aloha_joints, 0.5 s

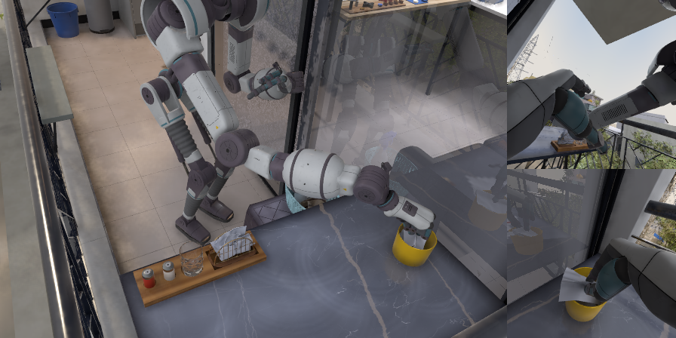R joints 78 13 -17 57 33 -51 11, 1045 -173 826, 20 34 -92, 98 -3 21, 0, tips 21 39 153, 26 59 153, 9 56 79. L joints 12 13 -11 137 106 -59 -25, 347 -58 1003, -31 -94 -16, -59 32 -75, 119, tips 21 14 152, 30 -130 154, 6 -130 154. Torso joints 418. Base. Camera 1095 -1163 1767, -42 63 -65, 80 59 5
[0.215, 0.224, -0.192, 2.398, 1.854, -1.031, -0.431, 1.00, 0.021, 0.014, 0.152, 0.030, -0.130, 0.154, 0.006, -0.130, 0.154, 1.353, 0.222, -0.299, 0.997, 0.584, -0.895, 0.188, 0.00, 0.021, 0.039, 0.153, 0.026, 0.059, 0.153, 0.009, 0.056, 0.079, 0.418, 0.000, 0.000, 0.000]

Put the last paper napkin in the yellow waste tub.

[0.214, 0.223, -0.191, 2.397, 1.855, -1.032, -0.432, 1.00, 0.021, 0.013, 0.152, 0.030, -0.130, 0.154, 0.006, -0.130, 0.154, 1.347, 0.217, -0.321, 0.952, 0.595, -0.838, 0.177, 0.00, 0.022, 0.047, 0.151, 0.028, 0.052, 0.151, 0.009, 0.056, 0.079, 0.419, 0.000, 0.000, 0.000]
